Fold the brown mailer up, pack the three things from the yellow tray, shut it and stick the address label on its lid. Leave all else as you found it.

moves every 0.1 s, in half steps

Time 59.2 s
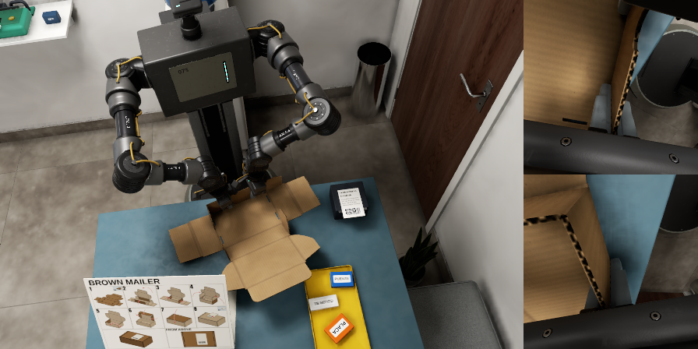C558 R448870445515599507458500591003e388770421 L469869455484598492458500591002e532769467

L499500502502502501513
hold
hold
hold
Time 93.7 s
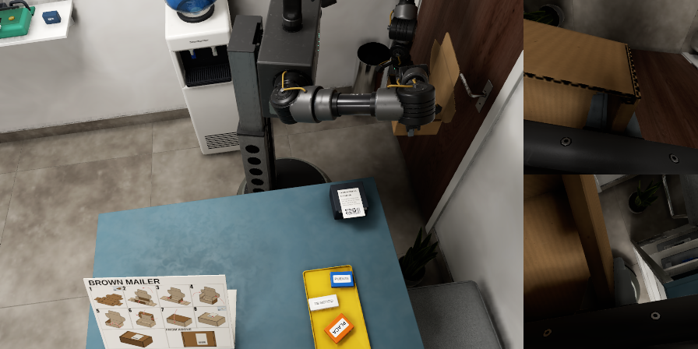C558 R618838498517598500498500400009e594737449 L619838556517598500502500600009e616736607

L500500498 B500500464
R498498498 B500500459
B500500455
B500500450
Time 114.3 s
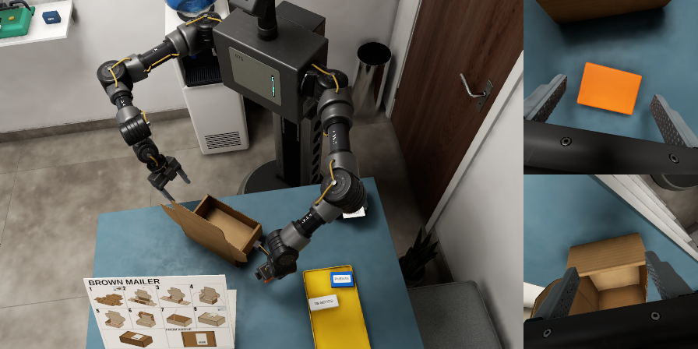C558 R408840444536591478553500585080e359768515 L487863381479593531583500555102e542765397

L498550501
L498530501
hold
L500500500
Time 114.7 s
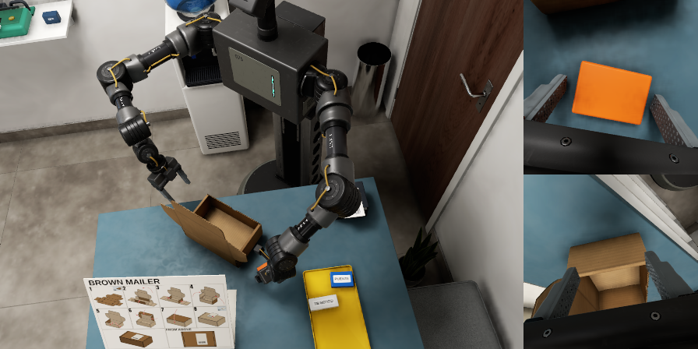C558 R408840444536591478553500585080e359767515 L487870381480593531584500554102e540770397

L500498500500500500460
L500500500500500500460
L500500500500500500460
L500500500500500500460
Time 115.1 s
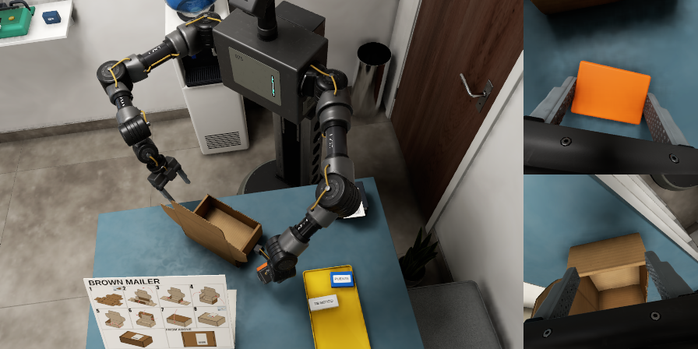C558 R408840444536591478553500585080e359767515 L487870381480593531584500554079e540770397

L500500500500500500490
L500500500500500500490
L500500500500500500490
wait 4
L501458502500498500500
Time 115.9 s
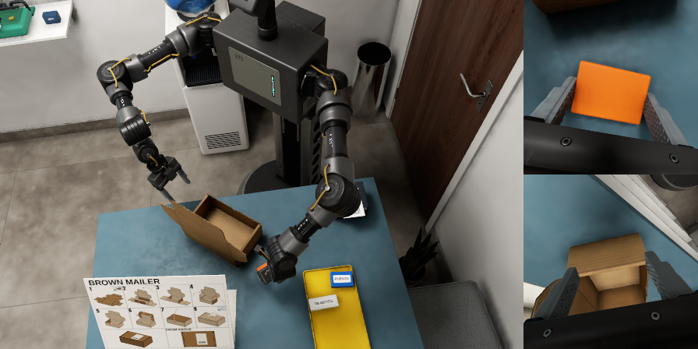C558 R408840444536591478553500585080e359768515 L487870381480593531584500554079e540770397

L502420506500494500500
L506402518500482500500
L509416536500470500500
L496430548500464500500
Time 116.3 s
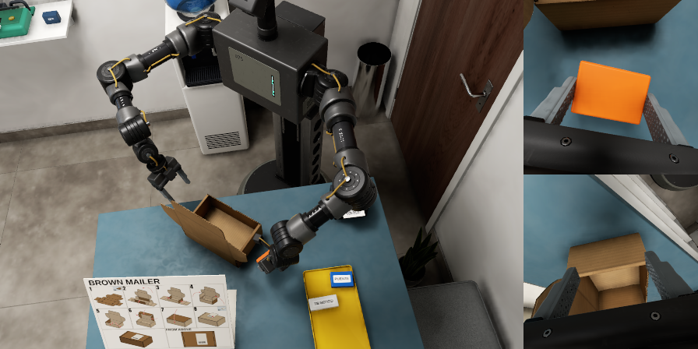C558 R408840444536591478553500585080e359768515 L488853385476593527575501566079e550761397

L478444554501462502500e554478509
L452460559503464500500e518486504
L431474565503468500500e487496500
L414486565500480500500e455500494
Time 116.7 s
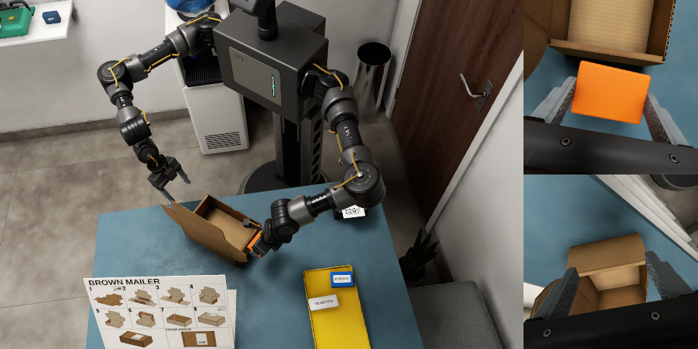C558 R408840444536591478553500585080e359768515 L480846395470593522560500580079e556758398

L407498563500490500500
L402502559500494500500
L402504559501494502500
L400502561
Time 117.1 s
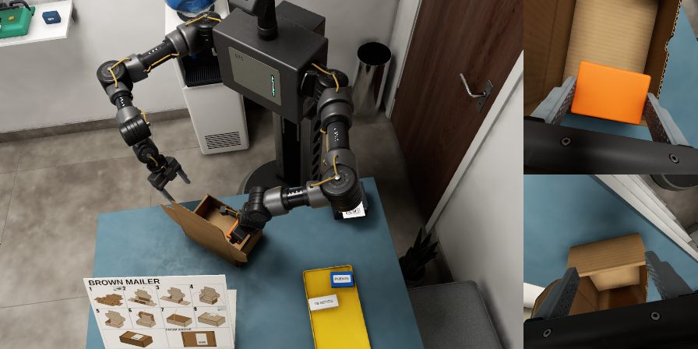C558 R408840444536591478553500585080e359767515 L459846408469593520555500584079e541760397

L402500559e408504505
L402500559500500500500e400500511
L404500558e401500515
L404500558
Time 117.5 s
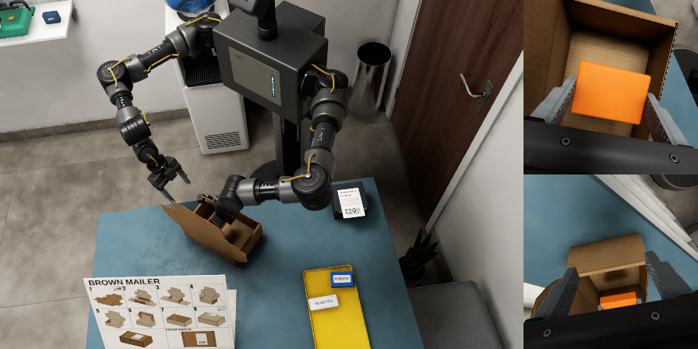C558 R408840444536591478553500585080e359768515 L442846418469593520554500584079e522761399

L410506553
L439538536
L472572516
L497594502
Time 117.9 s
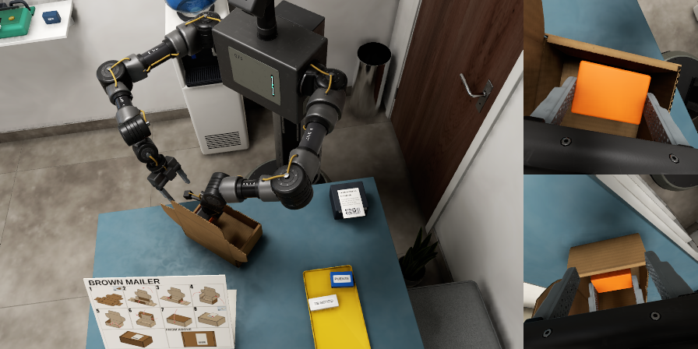C558 R407840444536591478553500585080e359767515 L429855426469593520554500584079e508766402

L502594499e490558507
L504576499
L502550499
L501526502
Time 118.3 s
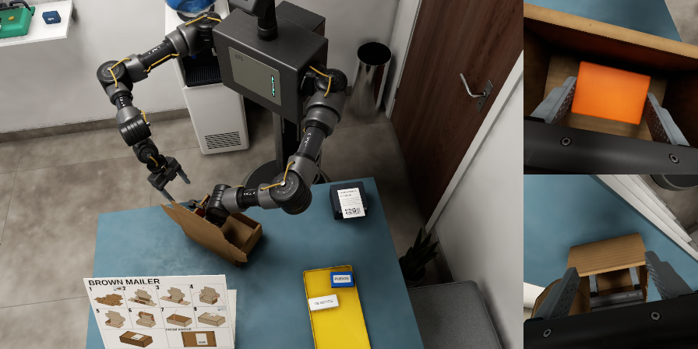C558 R408840444536591478553500585080e359767515 L430868425469593521554500584079e507776404

hold
hold
hold
hold
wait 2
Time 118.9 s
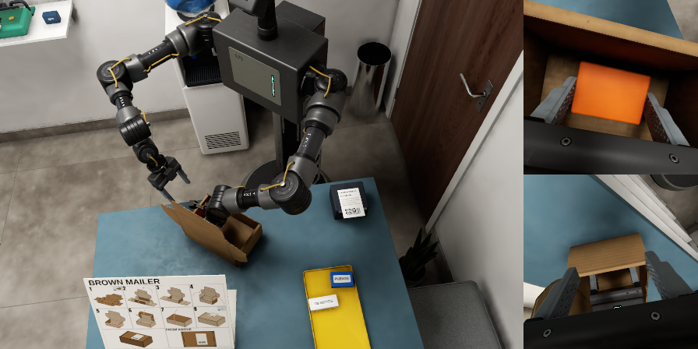C558 R408840444536591478553500585080e359767515 L430869426469593520554500584079e507777404

L500498500
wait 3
L501498502500500500510
hold
hold
L500500500
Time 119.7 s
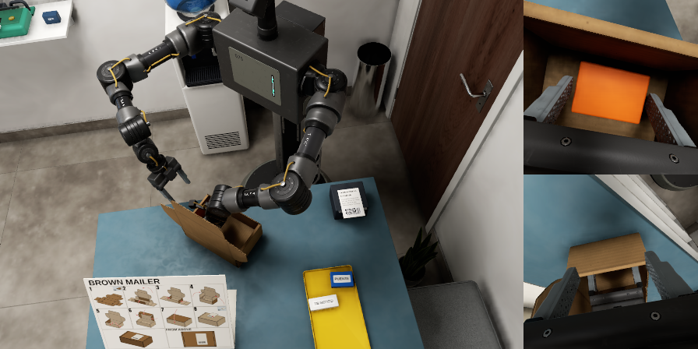C558 R408840444536591478553500585080e359767515 L430869426469593520554500584089e507777404

hold
hold
L500476500
L500436500
L500398500
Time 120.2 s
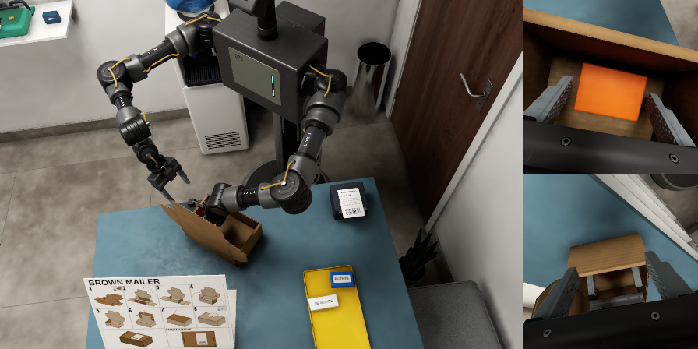C558 R408840444536591478553500585080e359767515 L430864426468593520554500584089e507774403

L501386502e513422490
L522406489499506498508e526432491
L560448467495514496500e551446484
L593482447494522495500e571464481
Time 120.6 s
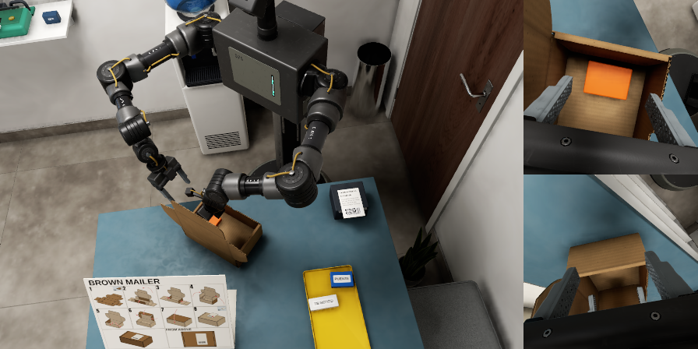C558 R407840444536591478553500585080e359767515 L434846423470593520557501582095e513761401

L608496438491524494500e578472484
L608498438491526494500
L607494439491526494500
L605494440491526494500
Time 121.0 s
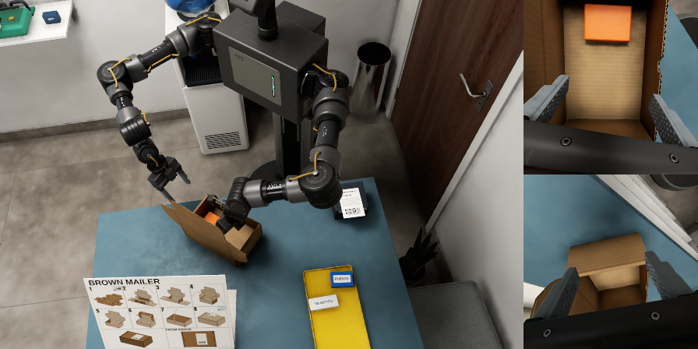C558 R408840444536591478553500585080e359767515 L452846413475595519569504572097e529756398

L605496440491524494500
L607496439491524494500
L607496439492524493500e568478504
L608500443491524492500
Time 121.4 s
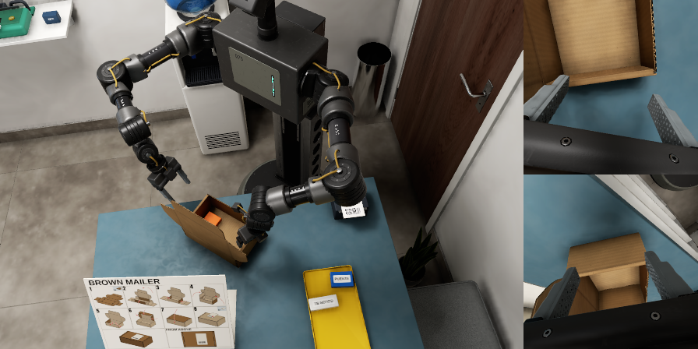C558 R408840444536591478553500585080e359767515 L476845400482597516581505558097e544753398

L610508449490526493500
L612514455490526493500
L613518457491526494500
L615518456491526494500
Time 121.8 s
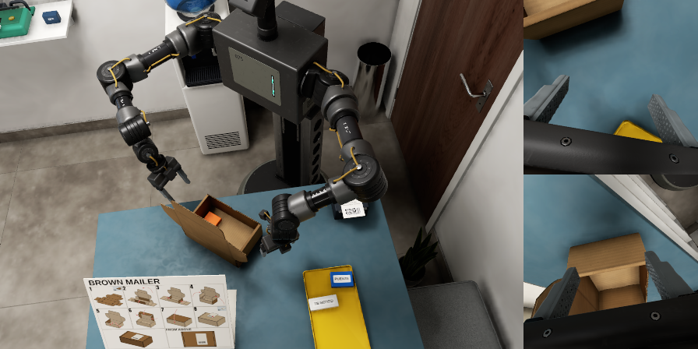C558 R408840444536591478553500585080e359768515 L497847390489599513590505543097e558752399

L615518456491526494500e574516514
L613518457490526493500e571516517
L613518457490524493500
L613518457490524493500e567522522
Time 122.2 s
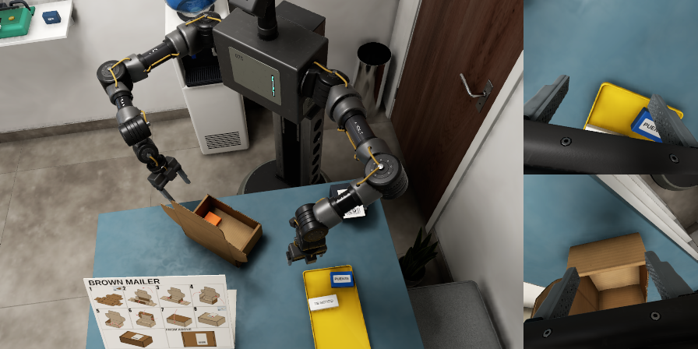C558 R408840444536591478553500585080e359767515 L519850382494600508596503526097e572755403

L612516455489526496500
L612518455491526494500
L612518455491526494500
L589514465491520494500
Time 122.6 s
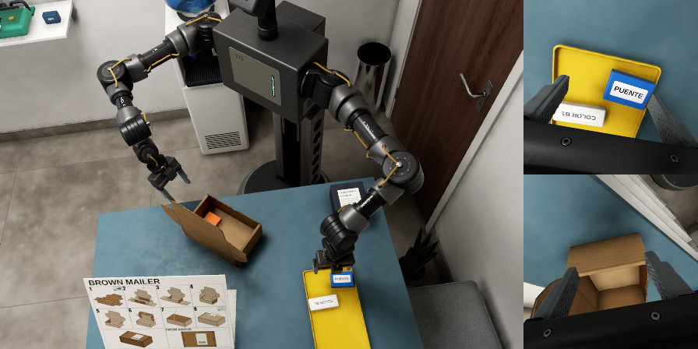C558 R408840444536591478553500585080e359767515 L541854373499600502600501509097e584759407

L549508482
hold
hold
hold
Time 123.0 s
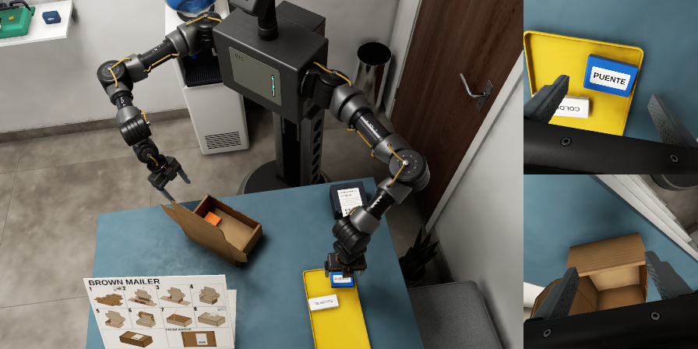C558 R408840444536591478553500585080e359767515 L547855371500600500600500504097e587760409

hold
hold
L500530500500502500500
L497560500500504500500
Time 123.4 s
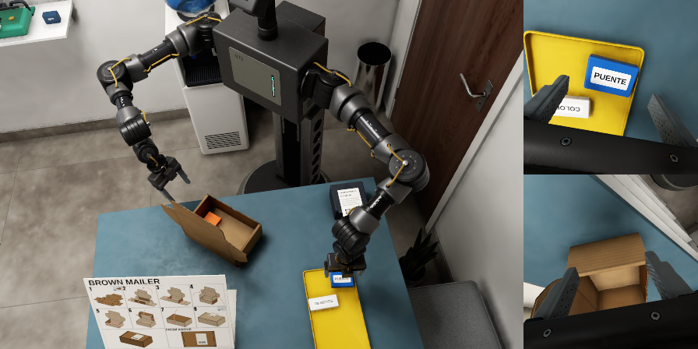C558 R408840444536591478553500585080e359767515 L547856371500600499600500504097e587760409

L498572501
L497558500
L500534500
hold
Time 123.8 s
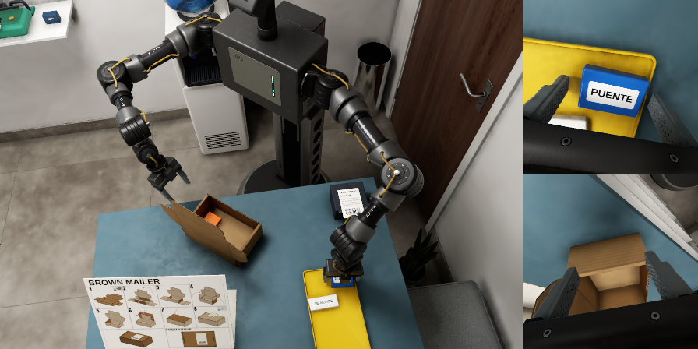C558 R408840444536591478553500585080e359767515 L547867371500600500600500503097e583765407

hold
L500498500500500500460
L500500500500500500460
L500500500500500500460
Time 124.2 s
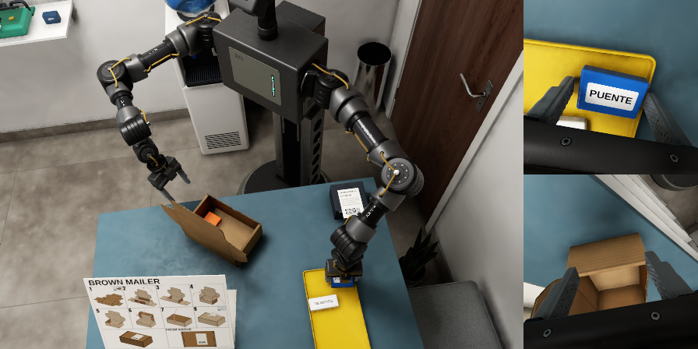C558 R408840444536591478553500585080e359767515 L547868371500600500600500503077e583765407

L500500500500500500460
L500500500500500500490
L500500500500500500490
L500500500500500500490
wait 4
L489462506500496500500
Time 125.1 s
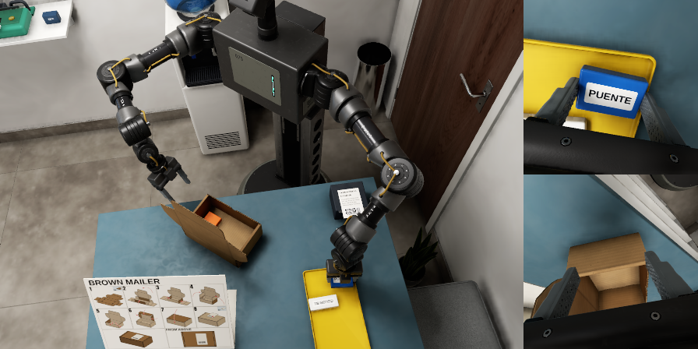C558 R408840444536591478553500585080e359767515 L547868371500600500600500503074e583765407

L473430511500492500500
L440428523500482500500
L411454538500474500500
L390472543502468499500
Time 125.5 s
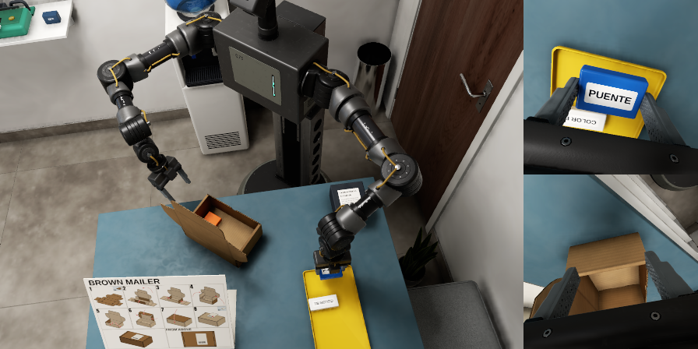C558 R408840444536591478553500585080e359767515 L535856376500600499599500516074e582761406

L387478543502466499500
L387478543500464500500
L388476545500464500500
L388474545501466502500e415484477
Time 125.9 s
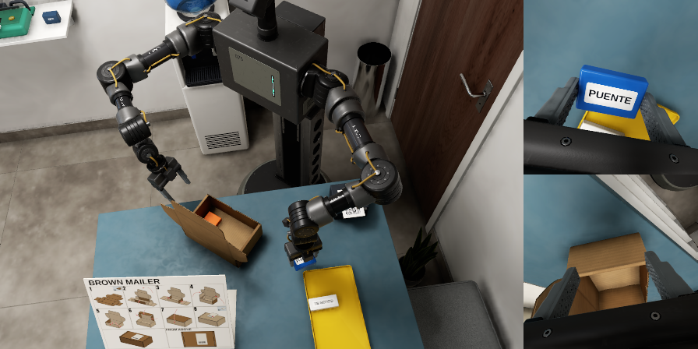C558 R408840444536591478553500585080e359767515 L515852383500600499593500536074e568759401

L388474545501466502500
L387476543500466500500
L387478546500464500500e394474490
L387478546500466500500e391470495
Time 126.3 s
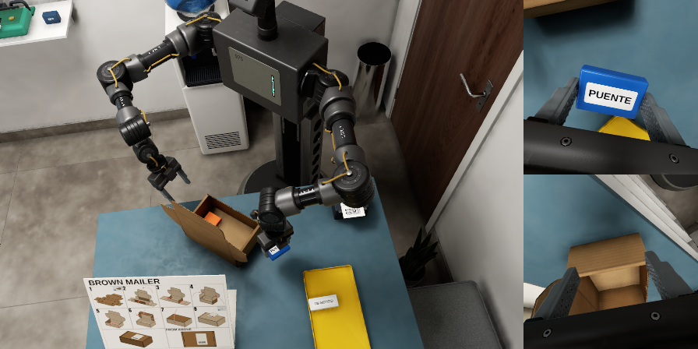C558 R408840444536591478553500585080e359767515 L491848393500600500581500559074e549756398

L389480546500468500500e393476501
L392488552501472502500e398494505
L392498557501476502500e393500511
L394502558500478500500e391492518
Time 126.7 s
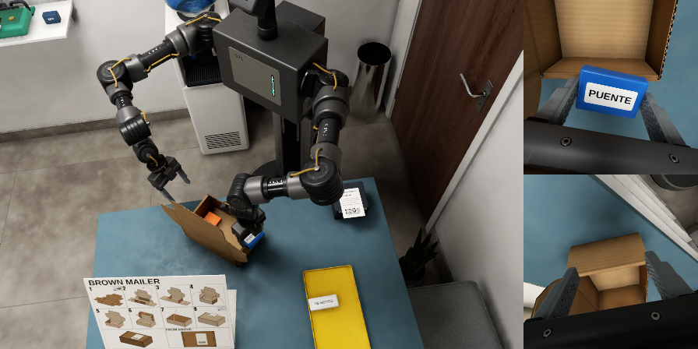C558 R408840444536591478553500585080e359767515 L469846403500600500568500573074e528753398

L392504559500478500500e387490526
L394502558500478500500e389498532
L395504557498480501500e400506533
L418524547498484501500
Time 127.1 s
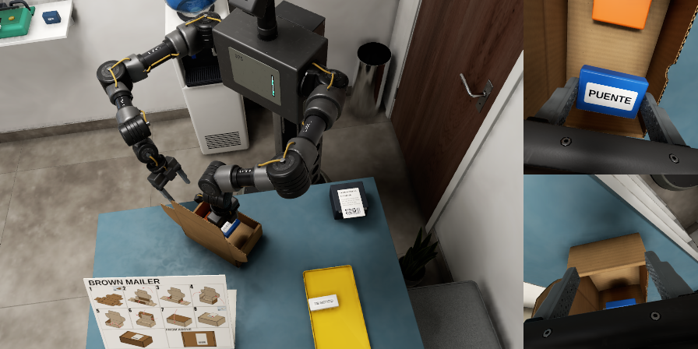C558 R408840444536591478553500585080e359767515 L451846413501600500558500581074e506753404

L444552532500490500500
L474580515501494502500
L491592504
L500584500
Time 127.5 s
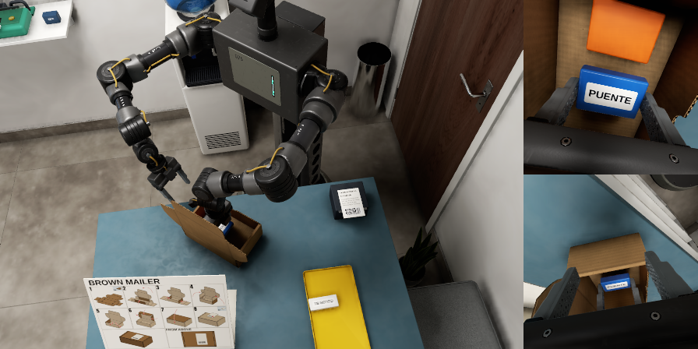C558 R408840444536591478553500585080e359768515 L444862417500600500554500584074e497763407

L502564499
L500534500
hold
hold
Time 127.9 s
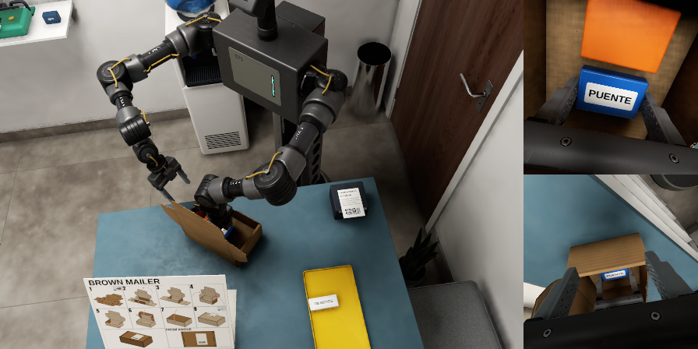C558 R408840444536591478553500585080e359768515 L444868417500600500554500584074e496769408

hold
hold
L502500499500500500510
hold
hold
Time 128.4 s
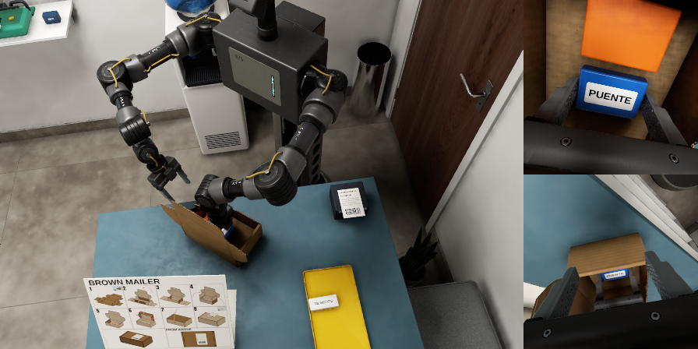C558 R408840444536591478553500585080e359768515 L444868417500600500554500584083e496769408

hold
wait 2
L500476500
L500436500
L498400501
